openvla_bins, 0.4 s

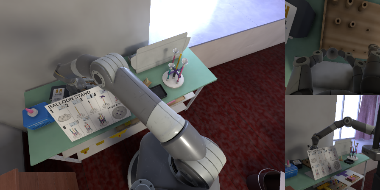R -418 -22 974, -6 33 94, 83 -50 23, 35, tips 0 -31 176, 30 113 166, 0 27 177, -30 115 165. Camera 938, 0 -49 -87

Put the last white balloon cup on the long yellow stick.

186 93 97 128 133 136 33 128 128 128 128 119 133 128 128 128 128 120 133
